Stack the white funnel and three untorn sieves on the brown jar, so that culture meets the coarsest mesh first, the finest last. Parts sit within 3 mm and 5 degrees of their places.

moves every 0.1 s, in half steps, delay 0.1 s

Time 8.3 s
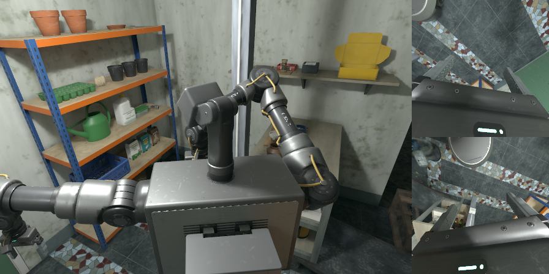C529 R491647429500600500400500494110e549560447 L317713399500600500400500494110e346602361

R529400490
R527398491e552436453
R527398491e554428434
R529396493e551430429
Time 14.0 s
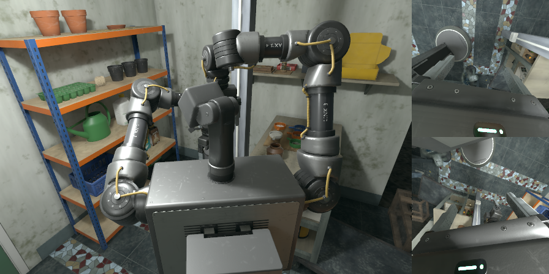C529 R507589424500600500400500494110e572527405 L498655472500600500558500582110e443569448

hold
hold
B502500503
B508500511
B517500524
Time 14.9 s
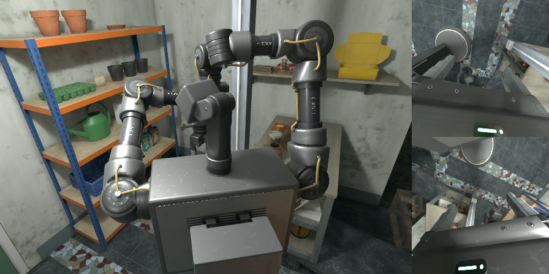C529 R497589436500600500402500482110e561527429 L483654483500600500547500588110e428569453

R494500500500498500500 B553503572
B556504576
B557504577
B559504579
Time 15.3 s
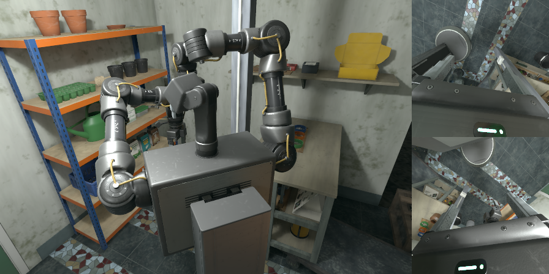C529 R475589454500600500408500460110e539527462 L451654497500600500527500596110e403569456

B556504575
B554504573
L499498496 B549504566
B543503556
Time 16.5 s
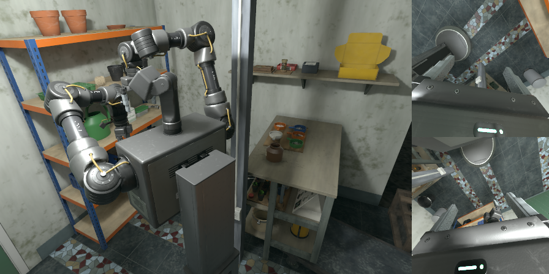C529 R431589475500600500428500430110e492527503 L393654507500600500491500600110e365569453

B519501486
B524500481
B528500476
R503500503500502500500 B533500473
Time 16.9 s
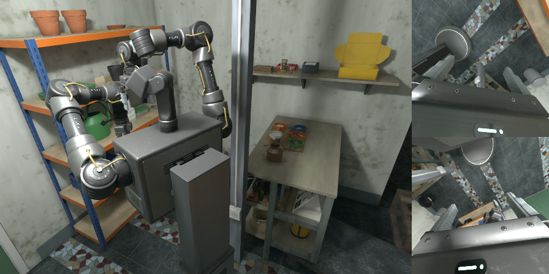C529 R426590483500600500426500433110e489527510 L389655516500600500495500600110e361569465

B537500471
B541499467
L497502503500502500500 B544499463
L498502504 B548498461
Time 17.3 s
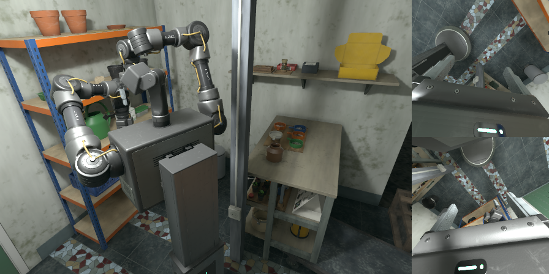C529 R421589499500600500420500440110e484527521 L387654535500600500503500600110e353569487

R500500503 B552498460
B556497458
B558497456
B561497455
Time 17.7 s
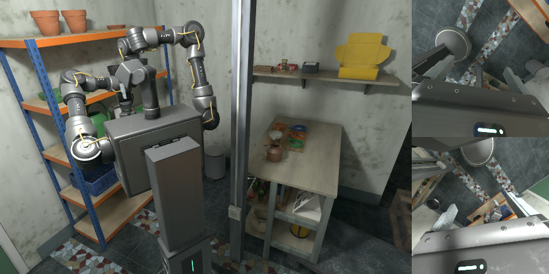C529 R415589522500600500414500449110e481527537 L385654561500600500515500599110e347569519

B565497454
B568496452
B569496451
B570496452
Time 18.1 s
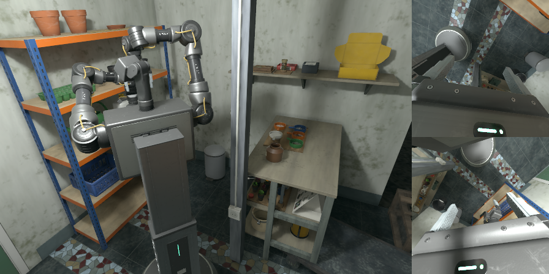C529 R411589550500600500408500462110e479527557 L388654594500600500529500596110e343569558

B573496451
B575496449
B575496449
B576495448
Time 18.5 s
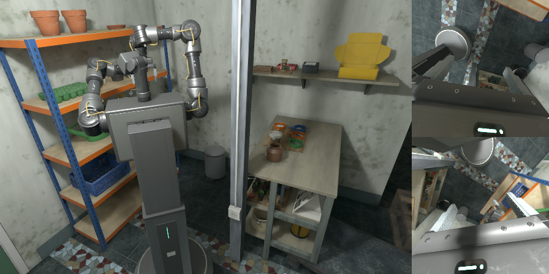C529 R412589583500600500403500476110e480527579 L395654629500600500543500590110e346569601

B576495449
B577495449
B576496451
B576496450
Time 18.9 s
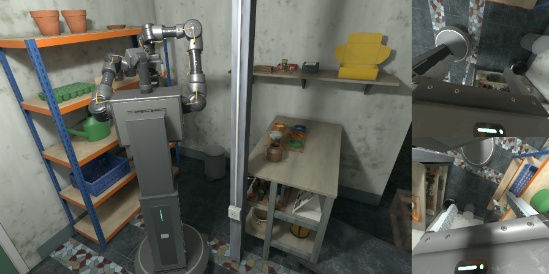C529 R418590617500600500400500492110e484527602 L409655665500600500557500582110e355569645

B576496450
L501500499 B574496449
B572496451
B572496451
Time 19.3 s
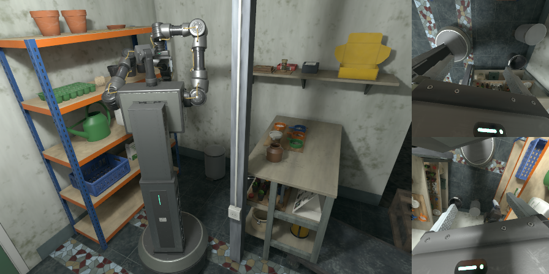C529 R428590648500600500400500507110e492527623 L427655697500600500569500573110e371569685

B571496453
B568496455
B566497457
B561497461
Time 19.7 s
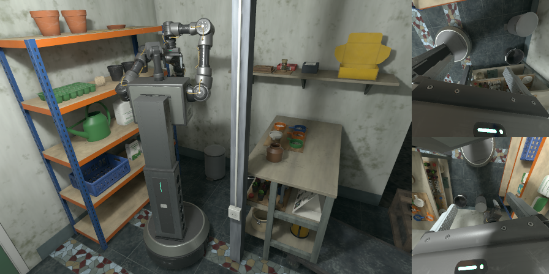C529 R443590676500600500402500522110e502527641 L449655724500600500579500562110e391569720

B559497461
B556497463
B553498467
B550498470
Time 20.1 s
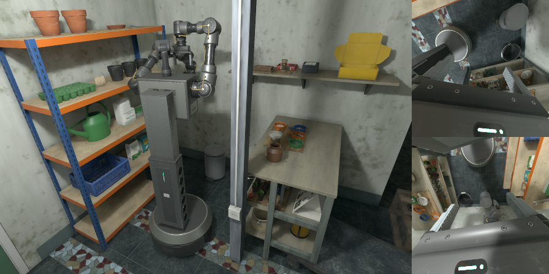C529 R458590697500600500406500534110e512527655 L470655744500600500586500552110e412569747

B546498472
B542499474
L497498497 B539499478
B534499480
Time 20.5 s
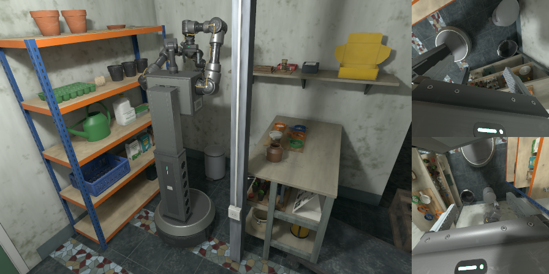C529 R472590712500600500409500542110e521527665 L488655758500600500590500543110e429569765

B529499482
B525500486
L497498497 B521500490
B516500492
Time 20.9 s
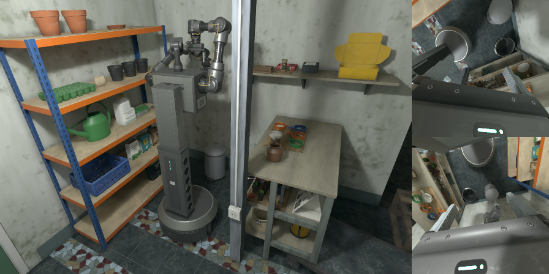C529 R481590721500600500412500547110e526527671 L500655766500600500592500538110e440569775

B511500493
B507500495
hold
B500500493
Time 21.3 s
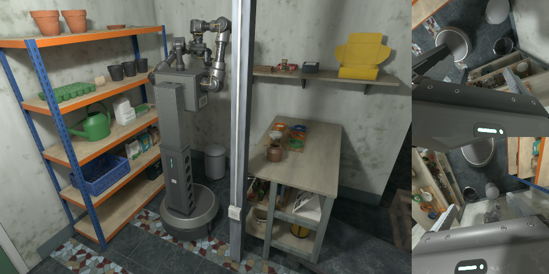C529 R484590724500600500413500549110e528527673 L503655769500600500593500537110e443569778

B499500485
R499500499 B500500475
B500500468
B500500461
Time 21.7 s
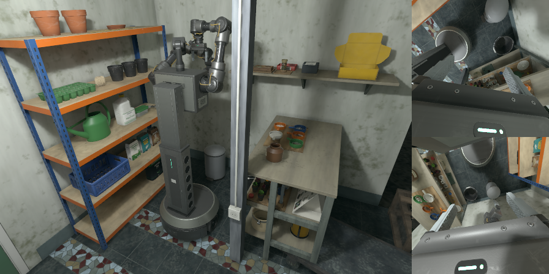C529 R486589722500600500415500553110e528527668 L507654766500600500595500532110e450569778

R504500499 L504500499 B500500454
B500500447
B500500441
L500500497 B499500436
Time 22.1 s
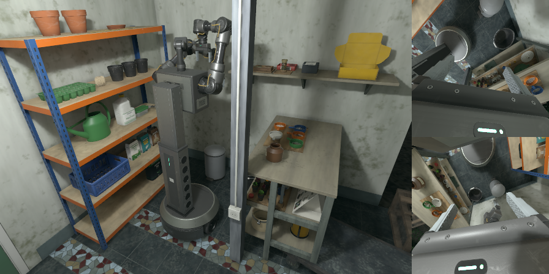C529 R494590715500600500423500564110e528527655 L522655756500600500598500519110e467569776

B499500430
B500500426
B500500423
R501500499 B500500419
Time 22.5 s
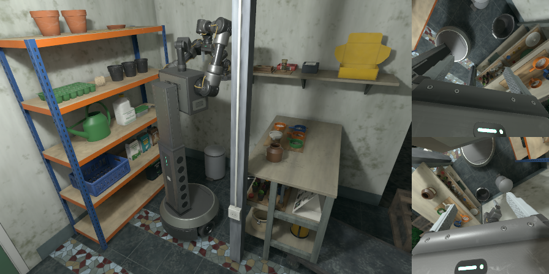C529 R504589704500600500438500579110e524527637 L539655738500600500600500498110e491570768

B499500416
L500498497 B500500416
B500500416
B500500415
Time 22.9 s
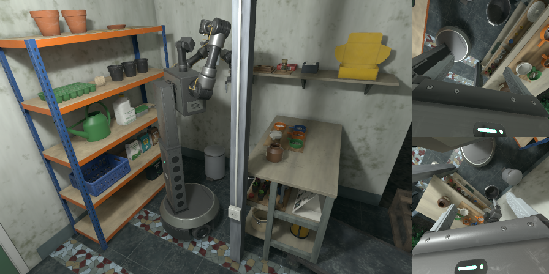C529 R512590688500600500460500591110e515527618 L555655712500600500596500473110e516569753

B499500417
L499500501 B499500419
B499500422
B500500426
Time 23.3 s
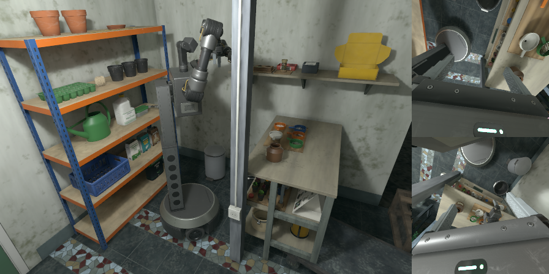C529 R516590671500600500483500599110e502527602 L563655684500600500587500451110e535570734

B500500430
B500500435
B500500442
B500500447
